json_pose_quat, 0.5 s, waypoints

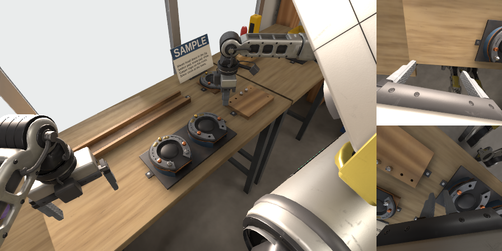R 492 -175 102, 0 1 -100, -80 59 1, 22. L 361 343 167, 0 0 -100, -3 -100 0, 110. Base. Camera 62 246 582, 60 -35 -72, -56 -83 -6
{"right": {"position": [0.492, -0.175, 0.102], "rotation": [0.001, 0.451, -0.893, -0.004], "gripper": 0.022}, "left": {"position": [0.361, 0.343, 0.167], "rotation": [0.000, 1.000, -0.016, -0.002], "gripper": 0.110}, "base": [0.000, 0.000, 0.000]}

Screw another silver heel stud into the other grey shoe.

{"right": {"position": [0.533, -0.286, 0.099], "rotation": [-0.002, 0.803, -0.596, 0.000], "gripper": 0.021}, "left": {"rotation": [-0.001, 1.000, -0.009, 0.000]}}
